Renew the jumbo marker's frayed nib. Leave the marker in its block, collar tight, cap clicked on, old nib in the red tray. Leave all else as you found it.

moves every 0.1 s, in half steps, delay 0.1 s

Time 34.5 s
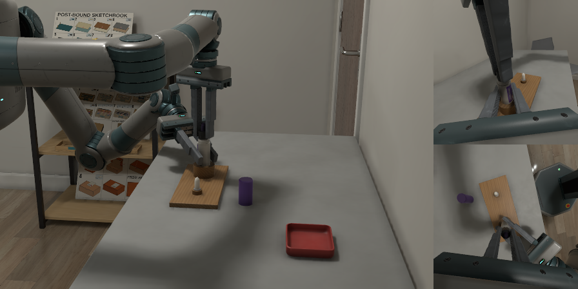C519 R493611591500600500413500550024e464552512 L496624586545534418412500452030e407649679

hold
hold
hold
R498500498498546500511
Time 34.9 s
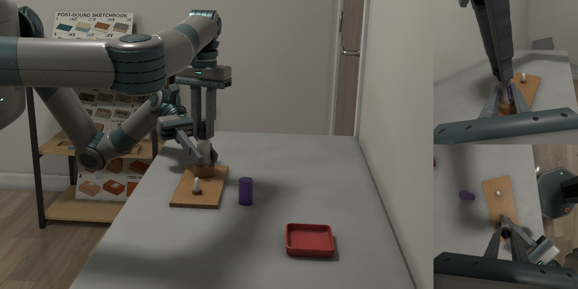C519 R493611591500600501412499547024e464552512 L496624586545534418412500452030e407649679

R498500498498592500500
R498500498500626500500
R498498500500634500500
R498496500500636500500e500492502
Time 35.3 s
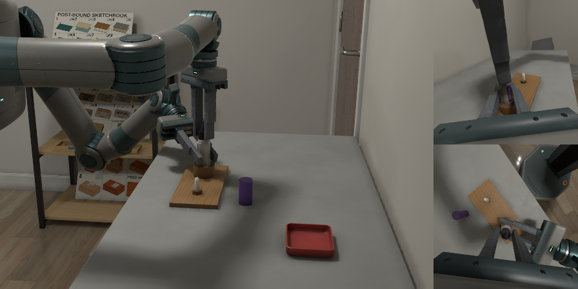C519 R493611591500600500448500585035e464552512 L496624586545534418412500452030e407649679

R498498500500638500500
R498498500500638500500
R498498500500636500500
R500498498500636500500
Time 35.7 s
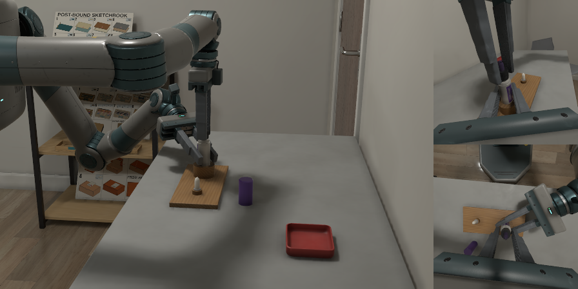C519 R493611591500600500528500596035e464551512 L496624586545534418412500452030e407649679

R500498498500636500500
R498498498500638500500
R498498500500638500500
R498498500500636500500
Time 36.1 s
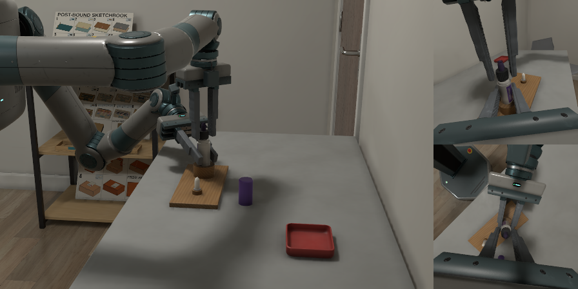C519 R493611591500600500590500544035e464550512 L496624586545534418412500452030e407649679

R498498500500636500500
R498498500500636500500
R498498500500636500500
R498498498500636500500
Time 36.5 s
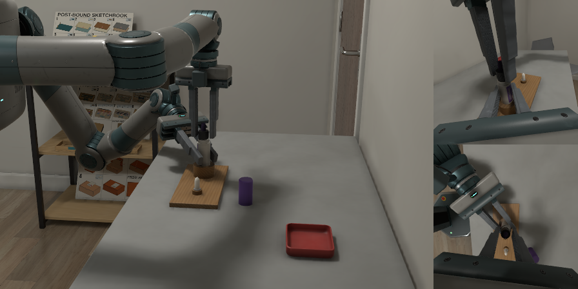C519 R493611591500600500593500463035e464550512 L496624586545534418412500452030e407649679

R498498498500638498500
R498498498500638498500
R498498500500636500500
R498498500500636500500
